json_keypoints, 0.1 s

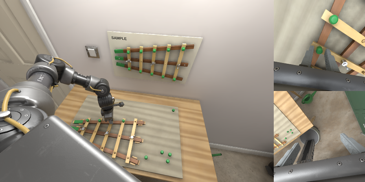R 453 -358 539, 0 0 -100, 0 -100 0, 110. L 380 416 54, 0 0 -100, -76 -65 0, 30. Base. Head 33 47. Camera 117 43 781, 58 37 -73, 54 -84 0
{"right": {"points": [453.0, -358.3, 659.3, 453.0, -293.3, 539.3, 452.9, -423.3, 539.3]}, "left": {"points": [380.1, 416.0, 174.3, 360.8, 399.6, 54.4, 398.9, 432.0, 54.2]}, "base": [0.0, 0.0, 0.000], "head": [0.571, 0.813]}

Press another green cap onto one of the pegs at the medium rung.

{"right": {"points": [453.3, -358.1, 659.1, 453.3, -293.1, 539.1, 453.2, -423.1, 539.1]}, "left": {"points": [380.0, 415.5, 168.9, 361.1, 399.1, 48.9, 399.2, 431.5, 48.9]}, "base": [0.1, 0.0, 0.000]}
